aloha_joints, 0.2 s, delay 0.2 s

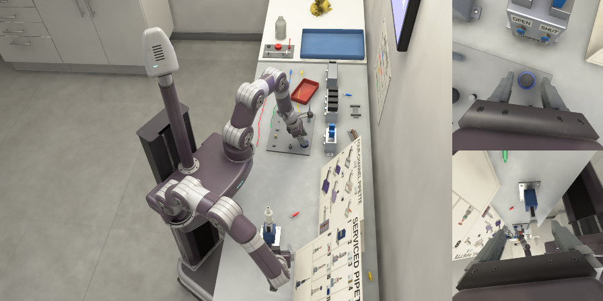R joints 0 42 27 72 -143 -77 29, 417 -55 226, -48 58 -66, -77 -64 -1, 94. L joints 91 37 52 79 95 21 31, 129 591 57, 35 24 -91, 57 -82 0, 56. Torso joints 778. Base. Camera 866 -647 1707, -47 44 -76, 76 64 -10
[1.597, 0.645, 0.904, 1.372, 1.649, 0.363, 0.543, 0.60, -0.008, 0.735, 0.469, 1.264, -2.500, -1.348, 0.507, 1.00, 0.778, 0.000, 0.000, 0.000]

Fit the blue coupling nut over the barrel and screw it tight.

[1.596, 0.704, 0.939, 1.292, 1.686, 0.364, 0.504, 0.60, -0.008, 0.735, 0.469, 1.264, -2.500, -1.348, 0.506, 1.00, 0.778, 0.000, 0.000, 0.000]
